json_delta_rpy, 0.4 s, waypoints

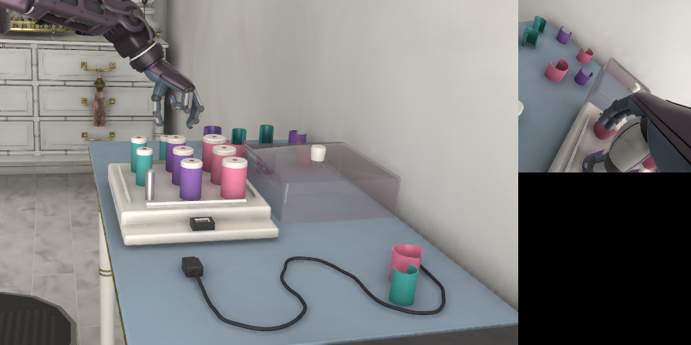R 437 -388 123, 0 0 -100, 99 -11 0, 42, tips 12 12 105, 20 66 105, 6 66 106, -8 34 55, -18 33 49. Base. Camera 249 -1611 418, 27 92 -30, 96 -26 7

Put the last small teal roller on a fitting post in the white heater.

{"arm": {"position": {"x": 1.3, "y": 115.7, "z": -26.2}, "rotation": {"roll": 0.0, "pitch": 0.2, "yaw": 11.6}, "grip": 0.53, "thumb": {"thumb_x": 0.1, "thumb_y": -0.7, "thumb_z": 0.1}, "index": {"index_x": 0.0, "index_y": 0.6, "index_z": 0.0}, "middle": {"middle_x": 0.0, "middle_y": -0.2, "middle_z": 0.1}, "ring": {"ring_x": 0.0, "ring_y": 0.1, "ring_z": 0.1}, "little": {"little_x": 0.6, "little_y": 0.0, "little_z": 0.5}}, "base": {"forward": 0.0, "left": -0.1, "turn_left": 0.0}}
